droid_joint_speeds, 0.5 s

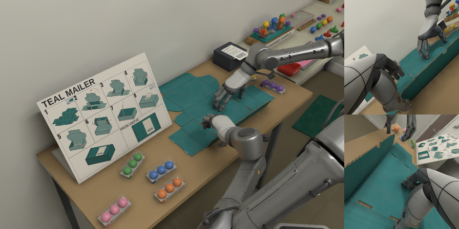R joints 43 36 -62 93 68 -47 -31, 618 -59 14, 13 1 -99, 13 99 3, 104, tips 8 -13 132, 23 111 135, 5 111 134, -11 113 131. L joints 15 51 -66 121 -30 -53 83, 502 158 65, 39 -11 -91, -88 25 -41, 61, tips 12 -12 134, 25 -89 136, 6 -89 135, -11 -91 131. Torso joints 805. Base. Camera -4 819 916, 55 -49 -68, -66 -75 0

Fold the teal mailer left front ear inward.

[0.00, 0.00, 0.00, 0.00, 0.00, 0.00, 0.00, 0.00, 0.000, 0.000, 0.000, 0.000, 0.000, 0.000, 0.000, 0.000, 0.000, 0.000, 0.000, 0.000, 0.11, -0.07, 0.04, -0.22, 0.09, 0.15, -0.01, 0.41, 0.000, 0.000, 0.000, 0.000, 0.000, 0.000, 0.000, 0.000, 0.000, 0.000, 0.000, 0.000, 0.000, 0.000, 0.000, 0.000]
